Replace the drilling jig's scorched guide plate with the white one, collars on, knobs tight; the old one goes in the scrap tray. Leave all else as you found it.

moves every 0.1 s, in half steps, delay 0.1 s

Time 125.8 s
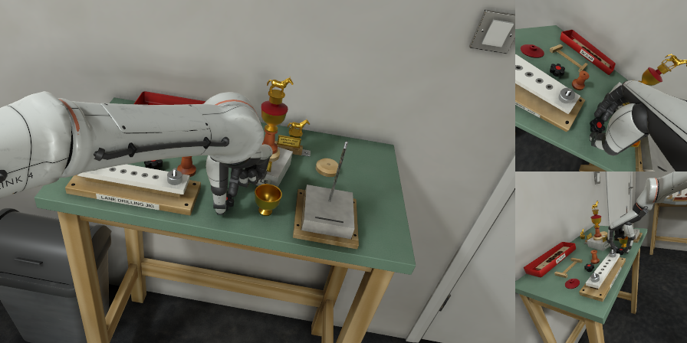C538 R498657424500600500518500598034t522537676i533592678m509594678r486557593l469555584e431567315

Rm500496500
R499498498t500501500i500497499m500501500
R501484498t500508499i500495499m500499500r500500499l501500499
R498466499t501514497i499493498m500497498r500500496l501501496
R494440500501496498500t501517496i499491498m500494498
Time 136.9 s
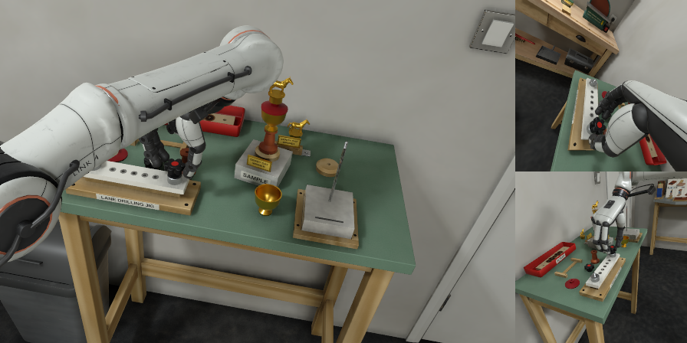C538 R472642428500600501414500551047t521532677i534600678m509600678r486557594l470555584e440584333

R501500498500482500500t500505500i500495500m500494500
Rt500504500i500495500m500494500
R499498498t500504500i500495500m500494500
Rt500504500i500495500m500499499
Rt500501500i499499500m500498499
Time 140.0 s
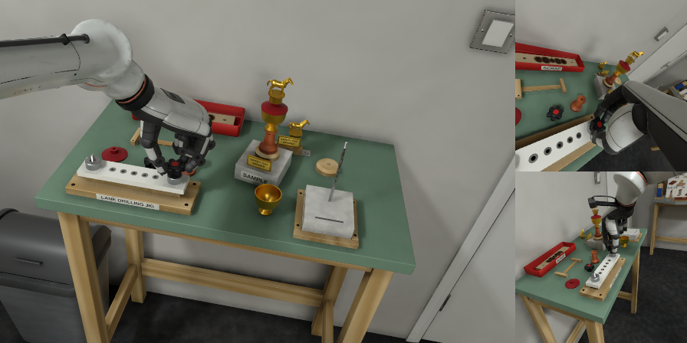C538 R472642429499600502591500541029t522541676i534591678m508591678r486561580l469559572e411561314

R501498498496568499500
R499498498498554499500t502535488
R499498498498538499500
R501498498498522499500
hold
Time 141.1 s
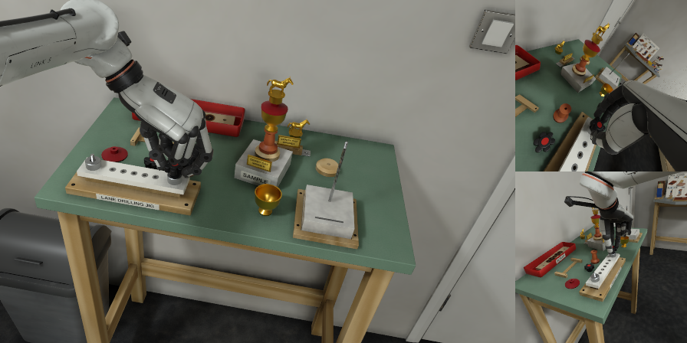C538 R473642428501600501600499491030t521540676i534591678m509591678r485562579l469559572e412568327

R499496498t500500499i500501500m500501500
Rt500499500i500501500m500501500
Rt500499500i500502500m500502500
Rt500498500i500502500m500502500
R501498498500498500500t500495500i500505500m500506500r500499502l500499502
R501498498500488500500t500492500i500509500m500509499r500500505
R501498498500472500500t500494500i500507500m500507499r500499506l501497507
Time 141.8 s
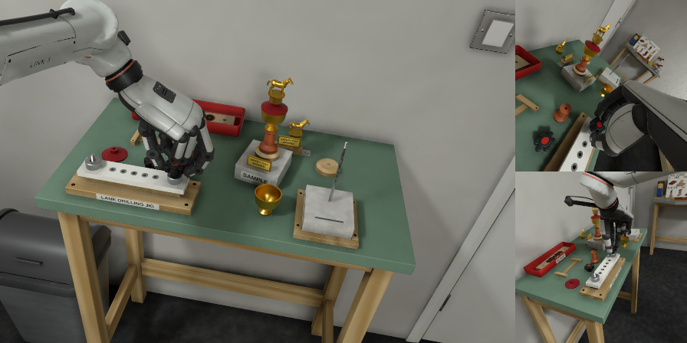C538 R472642429501600500600499495044t521533676i534598678m509599678r485561582l468559574e412567326

R501498496499448502500r501495507l501499504
R501498498501430502500r500497508l501498507
R501498498502422501500l501499506
R499498498502422501500t500501500r500500503
R499498496504428501500r500500503
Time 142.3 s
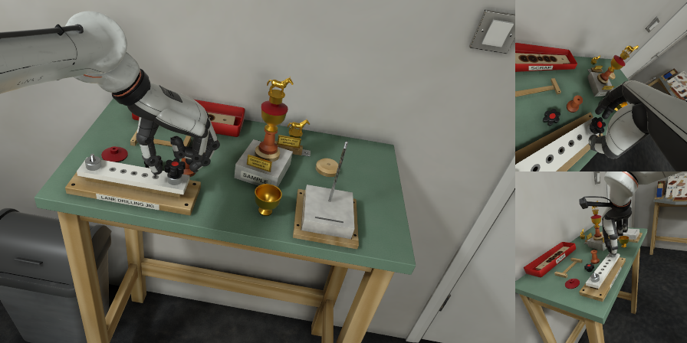C538 R472642429500600499584501554051t521530676i534602678m509603678r486557592l469556583e411560312

R501496496504438501500m500499500l501500501
R501496498504452501500
R501498498504466501500
R501498498504482501500
hold
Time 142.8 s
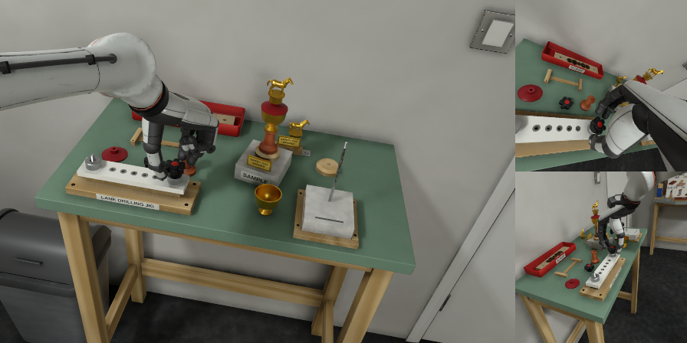C538 R472642429501600500557500582050t521531676i534602678m509602678r486557594l470556584e413559307

hold
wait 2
Rt500504500i500495500m500496500
R501496498498498499500
Ri500495500m500495500
Rt500503500i500495500m500496500
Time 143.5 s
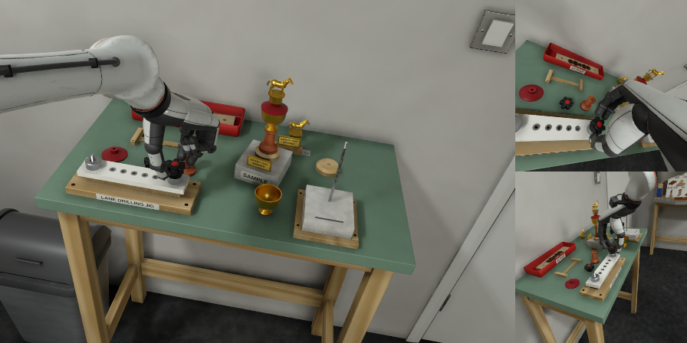C538 R472642429500600500556500583043t521534676i534598678m509599678r486557594l470556584e413559307

Ri500495500m500496500
Rt500503500i500495500m500496500
Rt500503500i500494500m500496500
Ri500499500m500496501
Rt500499500i499498499m499500500
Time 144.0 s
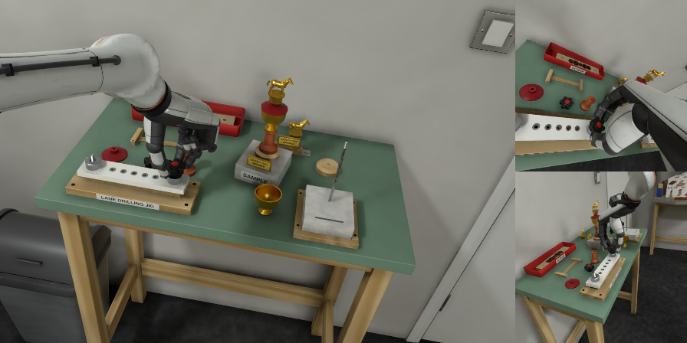C538 R473641429500600500556500583033t521537676i534592679m509592678r486557594l470556584e413559307

Rt501513497i498492497m499495497r500500498l500500499
Rt502526493i498486496m499489495r500500496l500500496
R499498498502502501500t503531490i498483495m500486494r500500496l501500496
R501496498502510501500t503529491r500500496l501501496
R501498498500520500500t503531490i497482495m500485494r500500496l501501496
R499498498498534499500t503524493i497486496m499488496r500501496
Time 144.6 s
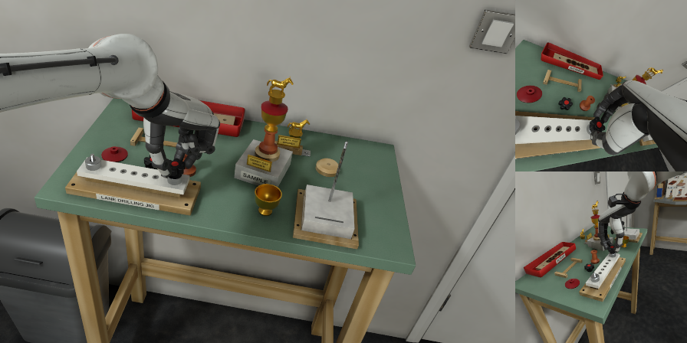C538 R473642429500600501562500578029t520540676i534590678m509591677r486557588l470557579e412559307

R499498498498546499500t503525493i497486496r500501496l500501497
R499498498501556498500t504529491i497484495m499486495r500501496l500501497
R501498496501564498500t505533489i497482494m500484494r500501496l500501497
R501498496498566499500t505534488i497481494m500483493r500501496l500501497
R501498498498568499500
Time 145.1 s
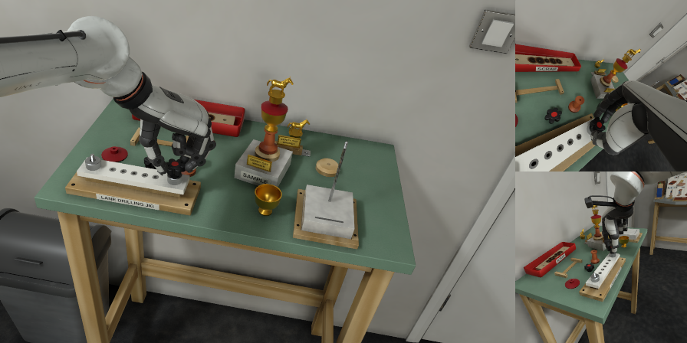C538 R473642429500600502591499542029t520540676i534590678m509591677r486558582l469558574e411560312

R499498498498570499500r499502498l500501498
R499498498498564499500
R501498498496550499500
R501498498496534501500t508534488r500501499
R499498498498516501500
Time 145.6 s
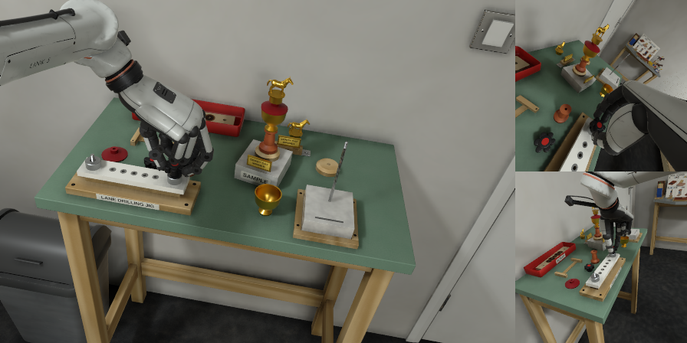C538 R473642429501600501599499488029t518540676i534589678m509591677r486560580l469559572e412567326

hold
R499498498500502500500
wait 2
R501496498t507526493i497486496m499487495
Rt502509498i499495499m500495499
Rt500499500i500501500m500501500
Rt500499500i500501500
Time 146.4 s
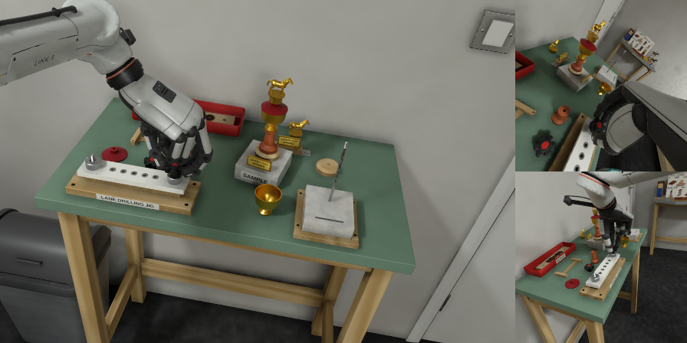C538 R473642429501600501599500484030t518540676i534590678m509592678r486561579l469559572e412569329

Rt500499500i500502500m500502500
R499496498500498500500t501499500i500502500
R499498498500488500500t501495500i500507500m500505500r500499502l500499502
R501498498500474500500t502491500i499510499m500510499r500496504
R501498496500454500500t502494500r500498509l500499506
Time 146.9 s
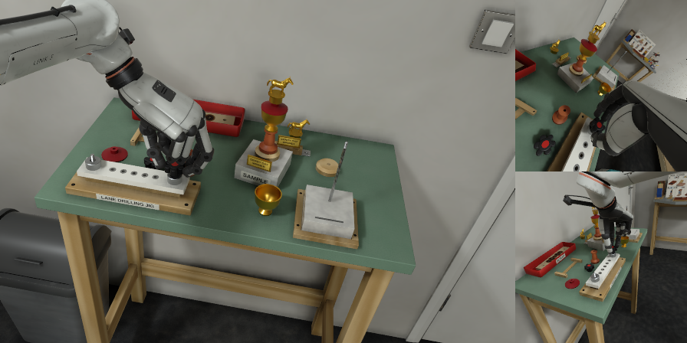C538 R472641429501600500600499490040t519535676i535596678m509597678r486560581l469559573e412567326

R501498498500438500500i499504500m500504500r500499506l502496506
R499498498502428501500t502500500m500499500r500500504l501498508
R499498498501424502500r500500503
R501496496502428501500m500499500r500500503l500501504
R501496498504434501500r500500503
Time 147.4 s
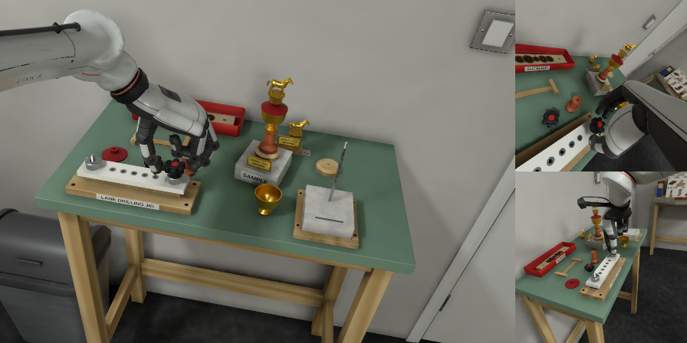C538 R472642429500600499590500543051t521530676i533603678m509602678r486557589l469556582e411561314

R501498498503442503500r500500503l501500502
R501498498504450501500r500500503l501499501
R501496498504462501500
R501494498504472501500
R501496498502484501500
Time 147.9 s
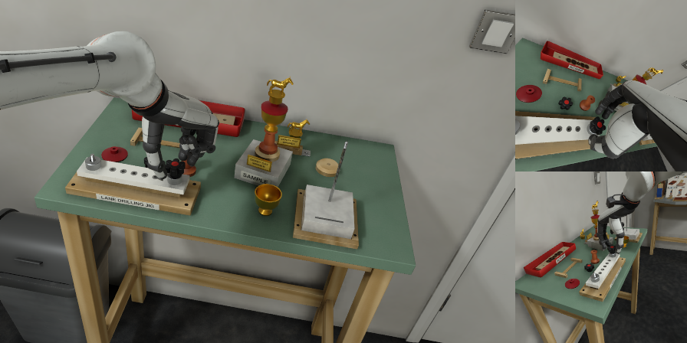C538 R472641429501600500555500583051t521530676i533602678m509602678r486557593l470555585e413559307

hold
hold
hold
R501498496
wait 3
R499500498500502500500t500504501i500494500m500496501
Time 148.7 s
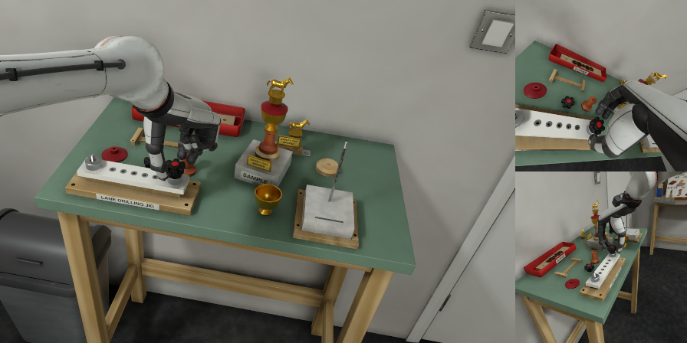C538 R473641429501600500551500586051t521530676i533602678m509602678r486557594l470555585e413559307

hold
R499500498t500504500i500494500m500495500
Rt500505500i500494500m500494500
Rt500505500i500494500m500494500
Rt500504500i500494500m500494500
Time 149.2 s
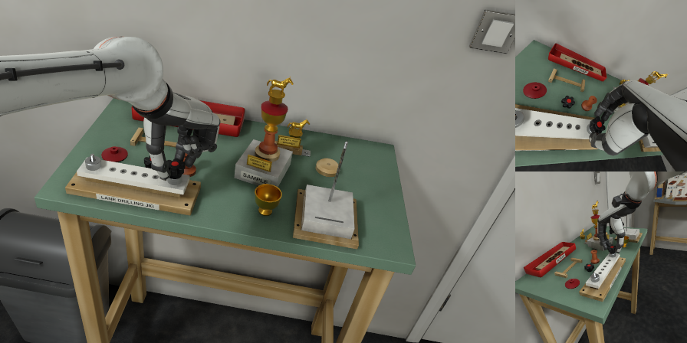C538 R472642429501600500552500585035t522537677i533593679m509594679r486557594l470555585e413559307

Rt500505500i500499500m500494500
Rt500507498i500495498m500496498
Rt501521494i499489496m499490495r500500497l500501497
Rt503533488i498482494m499484492r500500496l501500496
Rt503536487i497481494m499482492r500500496l501501496
R501496498502502501500i497480494r500500496l501501496
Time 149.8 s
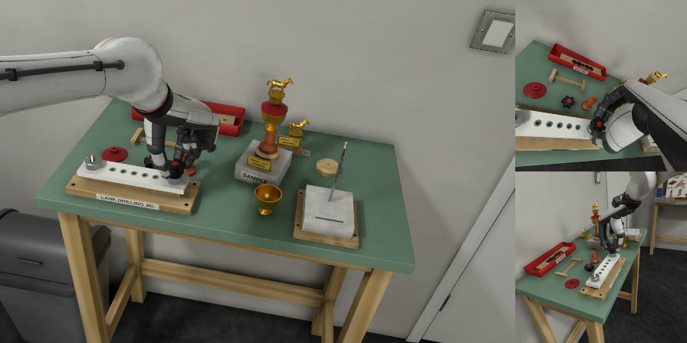C538 R472642429500600500552500585029t522541676i534591678m509592678r486557590l470556581e413559307

R501496498502512501500r500500496
R501496498500522500500r500501496l500501497
R501498498498534499500i496481494r500501496l500501497
R501498496500544500500
R501496496500554500500t508535488r499501496l500501497
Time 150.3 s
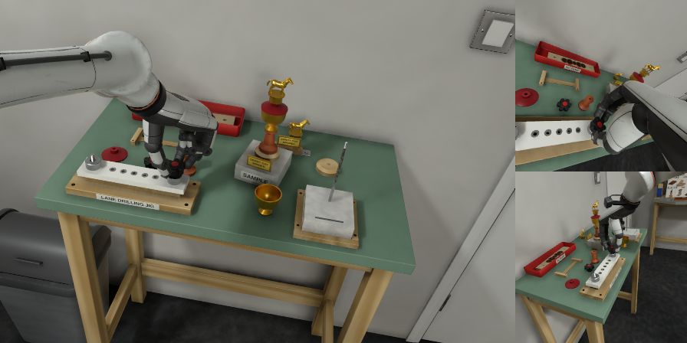C538 R472642429500600501568500573029t518541676i534590678m509592678r486558584l470558576e412559308

R501496496498558499500
R501496496499550498500
R501498496499534498500t510535488m499481492r500502498l500501498
R501496496498518499500
hold
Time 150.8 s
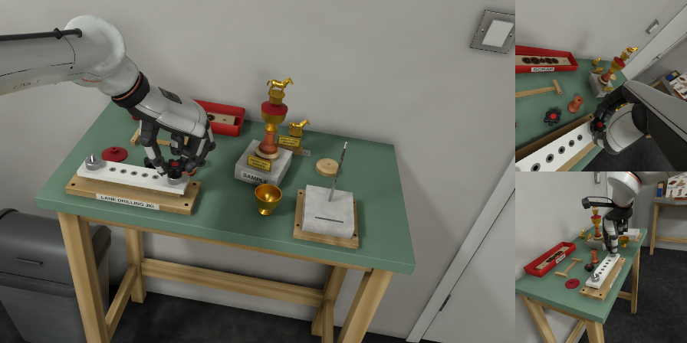C538 R472642429500600501591499541029t517541676i534590678m510592678r486560580l469559573e411560313

hold
Rt509527492i497486496m499485495
Rt503509498i499495499m499495498
Rt500499500i500501500m500501500
R501496496t500499500i500501500
Rt500499500i500502500m500502500
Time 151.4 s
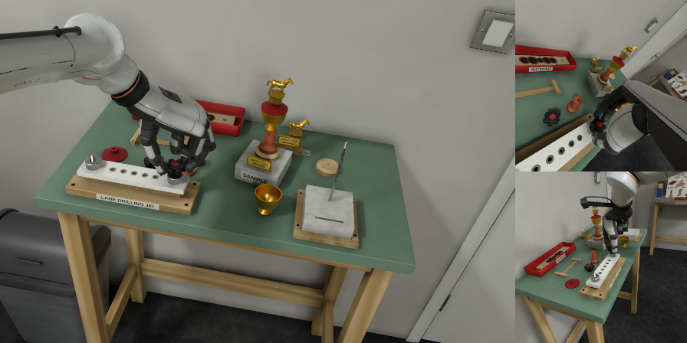C538 R472642428500600501592499540032t517539676i535592678m509593678r486560580l469559572e411561313

R501498498500498500500t500499500i500502500m500502500
R501498498500486500500t501495500i500506500m500505500r500499502l500499502
R499498498500472500500t503491500i499509500m500508500r500498506
R499500498500454500500m500506500r500498505l501497507
R499500498499442502500t503497500r500498510l501499504
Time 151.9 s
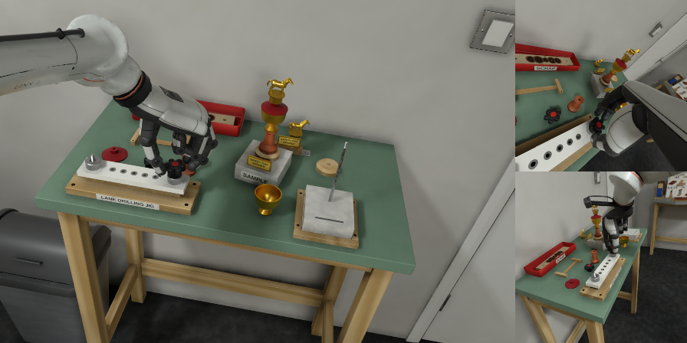C538 R472642428501600500585500553047t519532676i534600678m510601678r486559584l469558574e411560310

R501498498501442502500r500499507l501498507
R501496498504448501500m499500500r500499506l501499506
R501496498504452501500r500500503
R501496498502452501500
R501498498502454501500l500500501
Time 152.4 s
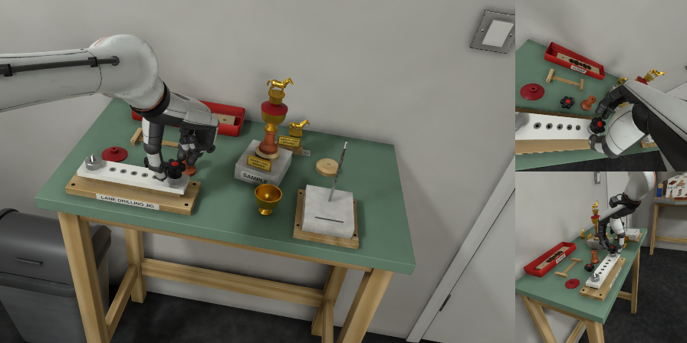C538 R472642429501600500548500588050t521531676i534602678m509602678r486557593l470556584e414559307

R501498498501454502500
R501498496501452502500
R501498498501450502500
R499498498501456502500
R498498499501466502500
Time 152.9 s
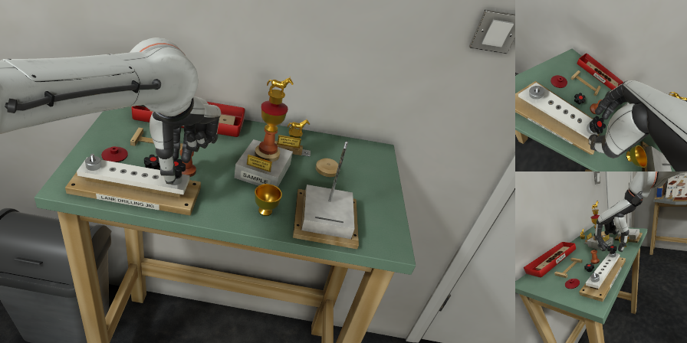C538 R472642428501600500510500599050t521531676i534602678m509602678r486557594l470556584e418561309

R498498499501480502500
R501498498
hold
hold
hold
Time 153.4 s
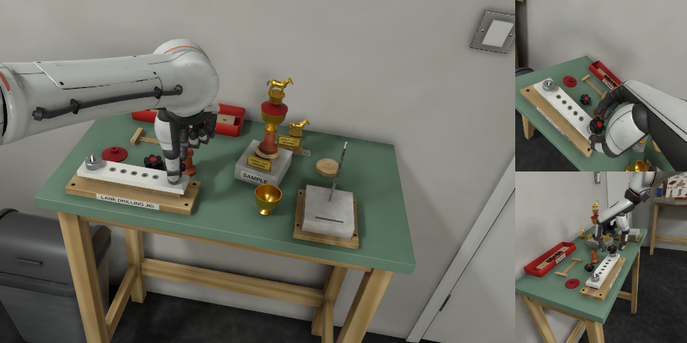C538 R472642428500600500494500600050t521531676i534602678m509602678r486557594l470556584e421562312

R499498498500498500500t500505501i500494500m500494500
R499496498500496500500t500505501
Rt500505500i500494500m500494500
R501498498t500506500i500494500m500494500
Rt500506500i500494500m500494500
Rt500505500i500493500m500498500
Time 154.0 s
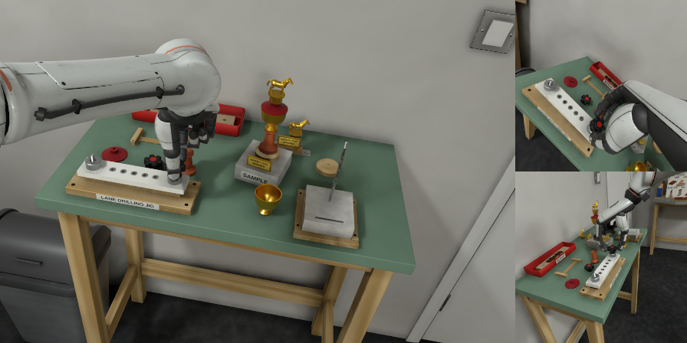C538 R472641428500600500492500600035t521538677i534594679m509594679r486557594l470556584e422562312

R501500498t500502499i500497499m500498499
Rt501515496i499492497m500492497r500500498l501500498
Rt503529491i497486495m500486494r500500496l501501496
Rt503533489i497483495m499484494r500500496
R501498498501512498500r500500496l501501496
R501498498501528498500t503533488i497482494m499483493r500500496l501501497
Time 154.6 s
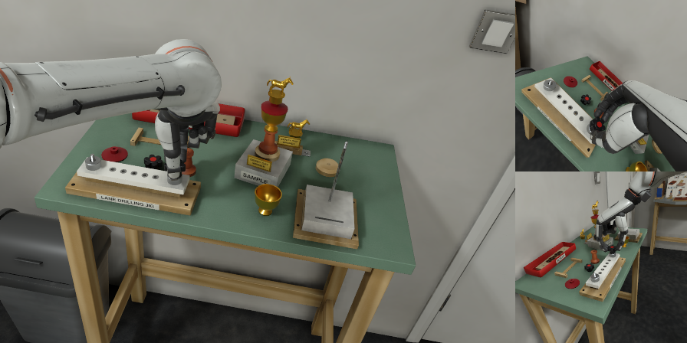C538 R472642428500600500492500600029t521541676i534592678m509592678r486557590l470556581e422562312

R501498498500542500500t505536487i497481494m500482493r500500496l500501497
R502498499500550500500r500501496l500501497
R503498497501550498500t510536487m499481492r500501496l500501497
R503498497501548498500t513537487i497484495r499501496l500501497
R500498500501542498500
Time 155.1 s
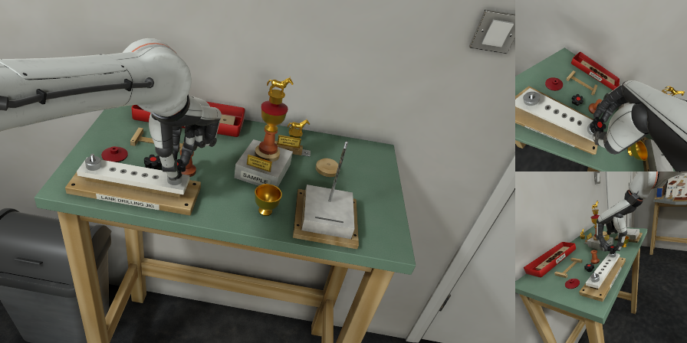C538 R472642428500600501528499596027t515542676i535589678m509591678r486558584l470558576e416560308

R498496501499532498500t514535488i496482494m500489496r499501497l500501498
R498496501499520498500
Rt517535487m499488495r500502498
hold
Rt519536487r500502499l500500499
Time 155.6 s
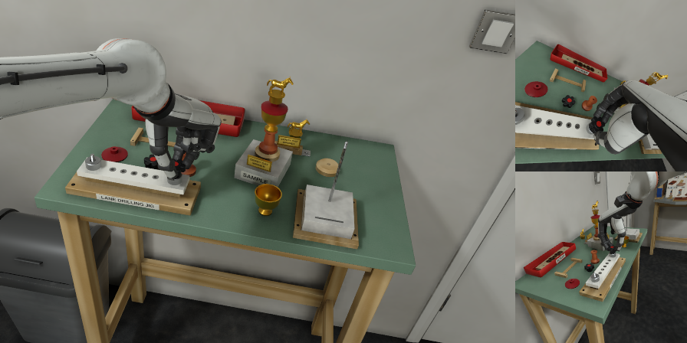C538 R473642428501600501550499587023t513543675i534588678m509587676r486559580l469559573e413559307

hold
Rt520535487
Rt516527492i497487496m500491497
Rt505509498i499496499m500497499
R498494501t499500500i500501500m500501500
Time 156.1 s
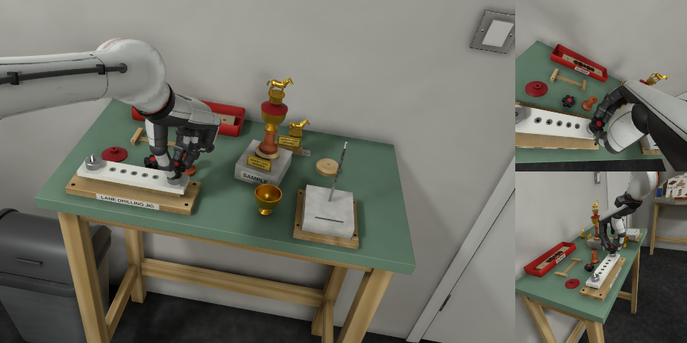C538 R473642428501600501549499587024t513543675i534589678m509587677r486561579l469559572e413559307

Rt500499500i500501500m500501500
R498496499t501499500i500502500m500502500
Rt502499500i500503500m500502500
R499494498t503496500i500506500m500506500r500499502l500499502
R499480498t507490500i500510500m500511500l501496504
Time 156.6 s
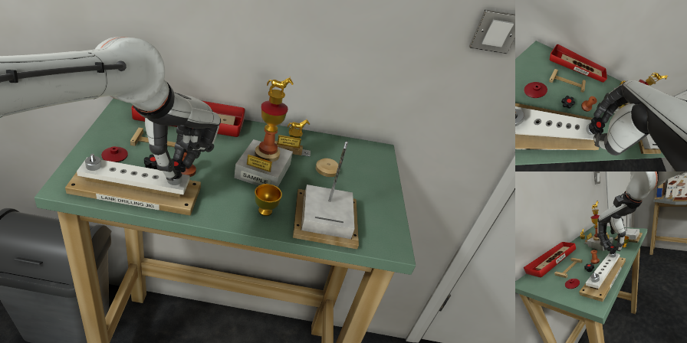C538 R473641429501600501550499586031t512539676i534592678m509590677r486561579l468559572e413559307

R498466499500498500500t510490500m500510501r500497509l501497507
R492456506500484500500t507494501r500498506l501499504
R488458515499468502500t503500501l501500503
R484474523499454502500r500500503l500501504
R480496528499446502500
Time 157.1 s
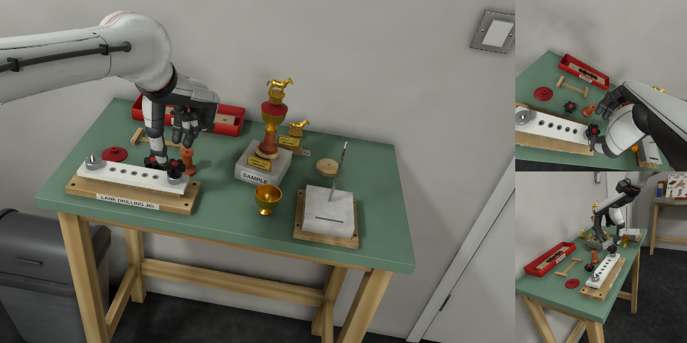C538 R470632432501600500531500595049t521530677i534601678m509601678r486558588l469556580e415560308

R477508531501442502500r500500503l500500504
R477510531501438502500r500500503
R474512535501434502500r500500503
R471514538501430502500r500500503l501499501
R471520538501426502500
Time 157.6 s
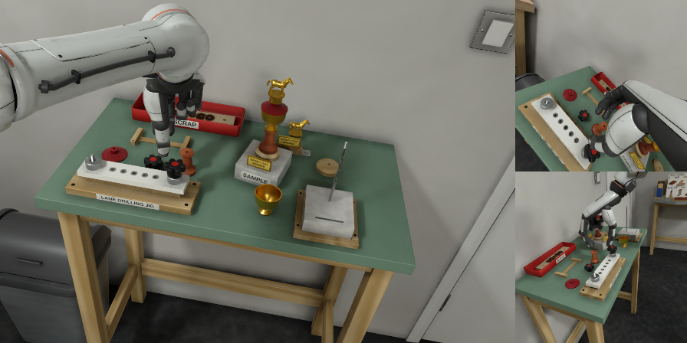C538 R464635440501600500479500598049t521531677i534601678m509601678r486557592l469556584e422566318

R473526538501426502500
R474542536501432502500
R475558531499440504500
R482560520499458504500
R491550510499480502500
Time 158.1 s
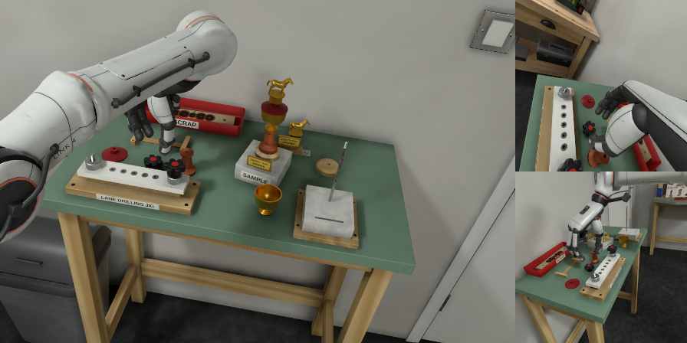C538 R458645450501600500426500567049t521531677i534601678m509601678r486557594l470555584e433586340

R498526499
R499510498
hold
hold
hold
R501512498t500505500i500496500m500496500
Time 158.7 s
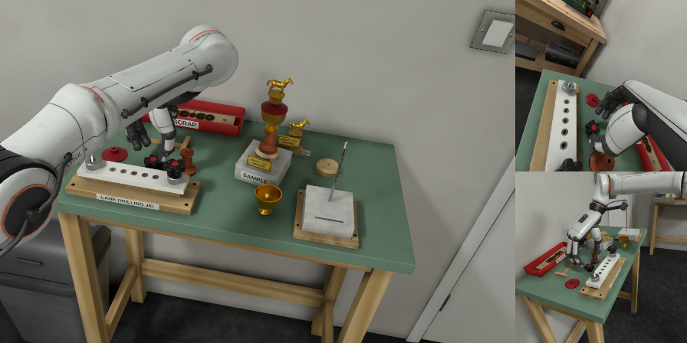C538 R457651451501600500423500564049t521531677i534601678m509601678r486557594l470555584e435592344

R501524498t500506500i500495500m500495500
R501530498
R499528498500502500500t500505500i500495500m500495500
R499520498t500504500i500495500m500495500
R499508498t500504500i500495500m500495500
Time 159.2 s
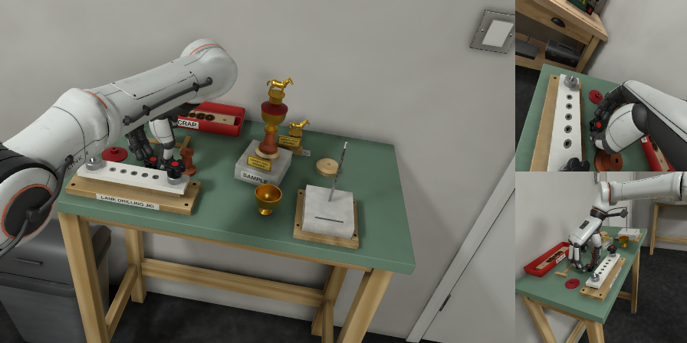C538 R457657451500600500424500565035t522538677i534594678m509594678r486557594l470555584e435592343

R501500498t500501500i499500500m501500500
Rt500506498i499498499m500498499r500500499
Rt501512497i499496499m500496498r500500496l501501496
R499496498t501516496i499493498m499493497
R499484498t501514497r500500496l501501496
R499466498t501514497i499493498m500493498r500500496l501501497
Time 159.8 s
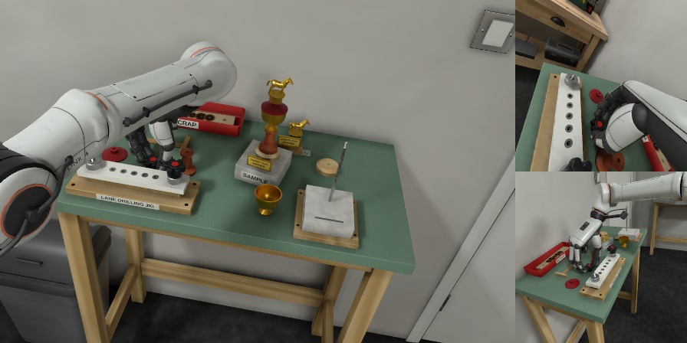C538 R457658451500600500424500565031t522541676i534593678m508593677r486557590l470556581e435591343

R495442497r500500496l501501497
R488424491500502500500r500501496l500501497
R474420481500506500500r500501496l500501497
R458426472500510500500
R441448464500514500500r499501496l500501497
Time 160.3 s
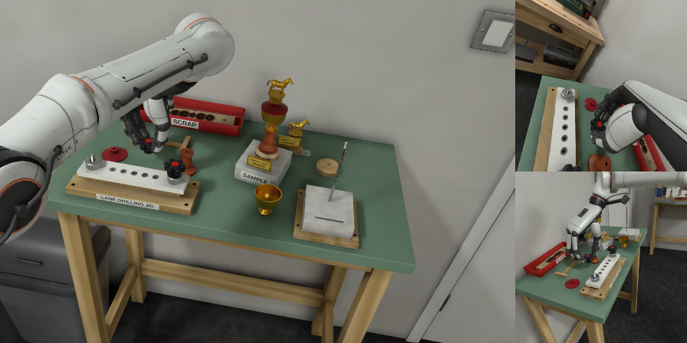C538 R454643449500600500425500566031t522541676i534593678m509593678r486558584l470558576e433586340

R431472455500518500500
R423488448500518500500
R423492448500518500500r500502498l500501499
R439498459500514500500
R462502473500510500500
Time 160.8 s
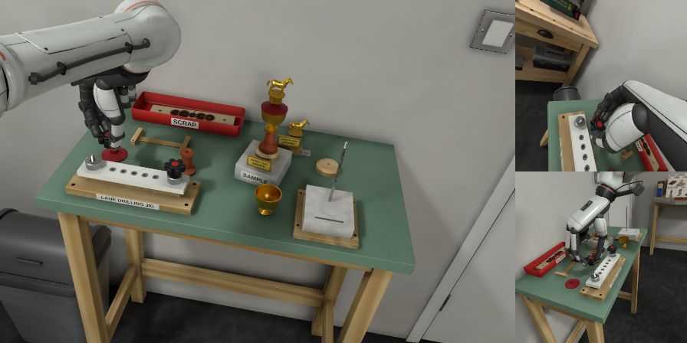C538 R435635438501600501437500577031t522541676i534593678m509593678r486559580l469559573e418566321

R481504487
hold
hold
hold
R501498498499500502500
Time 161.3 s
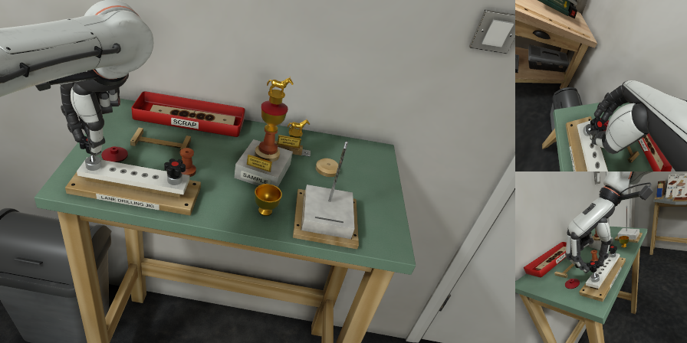C538 R430636435501600501440500580031t522541676i534593678m509593678r486560580l469560573e414562316

hold
hold
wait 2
R501498496
R503498497
hold
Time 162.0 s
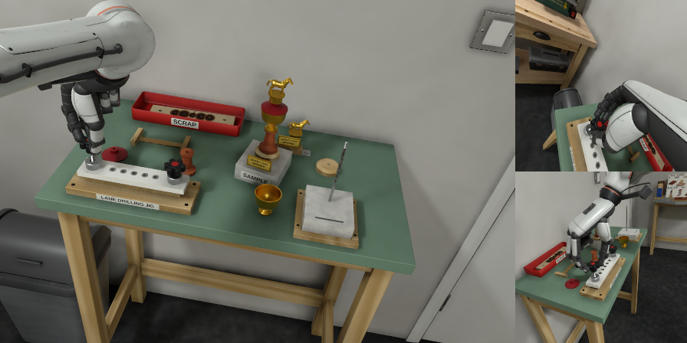C538 R430636434500600500440500580031t522541676i534593678m509593678r486560580l469560573e415563316

hold
R499502498501500498500
R499506496
R499508496
R501510498
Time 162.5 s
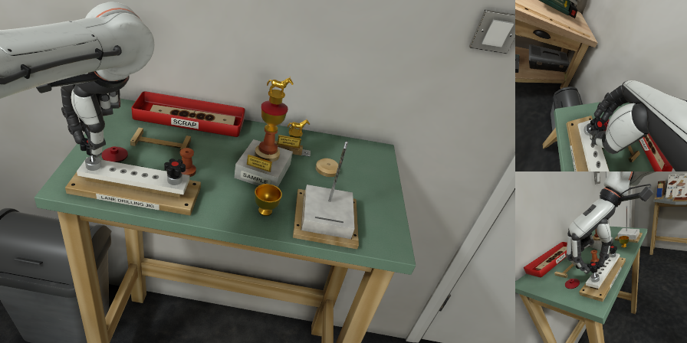C538 R430637434501600500440500580031t522541676i534593678m509593678r486560580l469560573e414562316

R501510498
R501512498
R501508498
R501506498500502500500t500514496r499501499
R501502498500518500500
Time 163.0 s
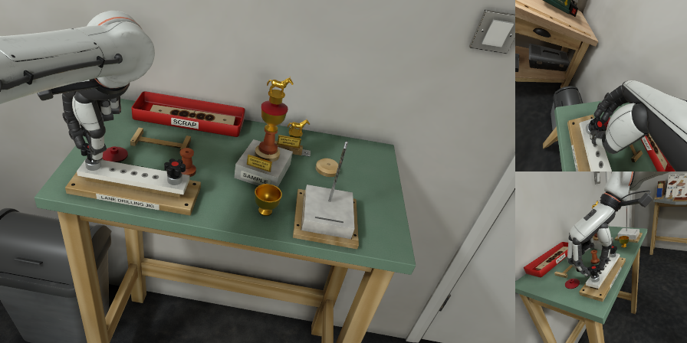C538 R430640434501600500440500580031t522541676i534593678m509593678r486560580l469560573e415563316

R501500498500534500500
R501498496502546499500
R501498498502552499500
R501498498501550498500
R501496498501542498500
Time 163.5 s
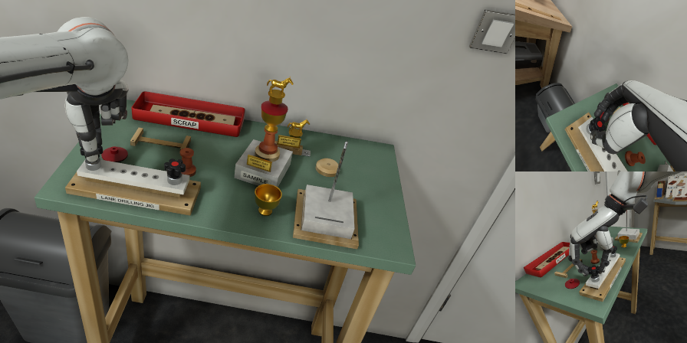C538 R430641434500600501473499596031t521541676i534593678m509593678r485561579l469560573e410559309

R501496498501524498500
hold
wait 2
Rt500507499i500497500m500496499
R502498501t499500500i500499500m500499500
R500496506t500499500i500501500m500501500
